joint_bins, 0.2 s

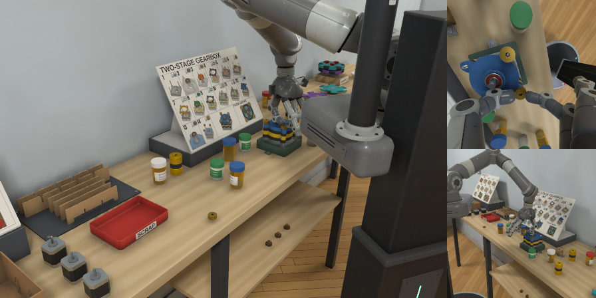R joints -56 67 -66 118 52 72 97, 498 21 109, -10 -3 -99, -97 -23 10, 17, tips 0 -22 158, 30 107 171, 0 17 160, -30 105 171. Torso joints 895. Base. Camera -662 644 647, 85 -29 -44, -32 -95 1

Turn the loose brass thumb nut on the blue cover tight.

128 128 128 128 128 128 128 3 128 124 131 128 128 128 128 134 132 128 128 128 128 128 128 128
